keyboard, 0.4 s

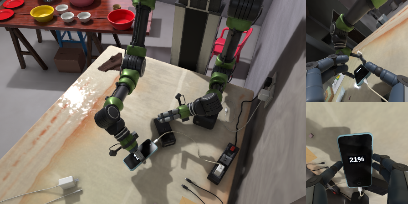R -56 887 413, 30 95 -3, -61 22 77, 68, tips 0 -43 145, 12 43 146, -12 43 147. L 30 797 538, -95 6 -29, -11 84 53, 35, tips 0 26 129, 12 -25 131, -12 -25 130. Base. Camera 1752, 1 78 62, 100 -1 0

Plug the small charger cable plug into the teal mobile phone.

R> d5 f32 s13 i5 e15 j10 x15 L> d1 f7 w2 i12 q14 l10
